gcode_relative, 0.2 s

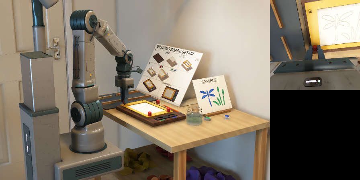R 350 178 49, 0 0 -100, 0 -100 0, 16. Base. Camera -645 -1563 631, 50 83 -25, 85 -52 -1

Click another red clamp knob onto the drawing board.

G91 G1 X-0.5 Y-0.5 Z-3.3 A0.0 B0.0 C0.0 S0.0
